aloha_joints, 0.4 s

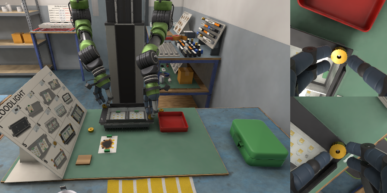R joints -17 -13 89 29 -44 132, 387 -90 859, 0 0 -100, -65 -76 1, 21, tips 0 -20 145, 12 18 147, -12 18 146. L joints -17 -1 77 -29 -45 -132, 485 136 859, -1 0 -100, 96 27 -1, 21, tips 0 20 145, 12 -18 146, -12 -18 147. Torso joints 837. Base. Camera 1183 70 1347, -87 4 -50, 5 100 1
[-0.299, -0.017, 1.342, -0.509, -0.789, -2.305, 0.17, 0.000, 0.020, 0.145, 0.012, -0.018, 0.146, -0.012, -0.018, 0.147, -0.290, -0.231, 1.547, 0.514, -0.776, 2.300, 0.17, 0.000, -0.020, 0.145, 0.012, 0.018, 0.147, -0.012, 0.018, 0.146, 0.837, 0.000, 0.000, 0.000]

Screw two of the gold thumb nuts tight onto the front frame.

[-0.378, 0.138, 1.165, -0.712, -1.378, -1.384, 0.21, 0.000, 0.022, 0.145, 0.012, -0.021, 0.146, -0.012, -0.022, 0.147, -0.192, -0.086, 1.422, 0.707, -1.416, 1.392, 0.21, 0.000, -0.022, 0.145, 0.012, 0.021, 0.146, -0.012, 0.021, 0.146, 0.837, 0.000, 0.000, 0.000]
